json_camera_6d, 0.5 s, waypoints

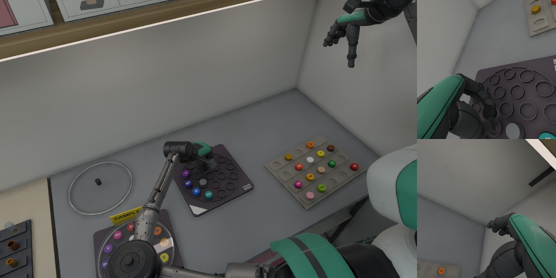R 366 -243 751, 3 68 73, -24 -71 67, 96, tips 15 -12 123, 21 106 124, 4 106 125, -13 107 122, -28 104 102. L -16 99 946, 3 68 74, -48 65 -58, 18, tips 15 -30 124, 24 -63 125, 6 -64 125, -10 -42 56, -22 -41 51. Base. Camera 821, -3 -68 -73
{"right": {"position": [0.366, -0.243, 0.751], "rotation": [-0.970, 0.195, -0.142, -0.240, -0.707, 0.665], "gripper": 0.096, "thumb": [0.015, -0.012, 0.123], "index": [0.021, 0.106, 0.124], "middle": [0.004, 0.106, 0.125], "ring": [-0.013, 0.107, 0.122], "little": [-0.028, 0.104, 0.102]}, "left": {"position": [-0.016, 0.099, 0.946], "rotation": [0.876, 0.338, -0.343, -0.481, 0.654, -0.583], "gripper": 0.018, "thumb": [0.015, -0.030, 0.124], "index": [0.024, -0.063, 0.125], "middle": [0.006, -0.064, 0.125], "ring": [-0.010, -0.042, 0.056], "little": [-0.022, -0.041, 0.051]}, "base": [0.000, 0.000, 0.000]}

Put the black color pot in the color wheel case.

{"right": {"position": [0.366, -0.243, 0.751], "rotation": [-0.970, 0.195, -0.142, -0.240, -0.707, 0.665], "gripper": 0.096, "thumb": [0.015, -0.012, 0.123], "index": [0.021, 0.106, 0.124], "middle": [0.004, 0.106, 0.125], "ring": [-0.013, 0.107, 0.122], "little": [-0.028, 0.104, 0.102]}, "left": {"position": [-0.039, 0.107, 0.951], "rotation": [0.872, 0.348, -0.345, -0.489, 0.644, -0.588], "gripper": 0.004, "thumb": [0.016, -0.045, 0.119], "index": [0.023, -0.056, 0.123], "middle": [0.006, -0.055, 0.122], "ring": [-0.010, -0.042, 0.056], "little": [-0.021, -0.041, 0.051]}, "base": [0.000, 0.000, 0.000]}
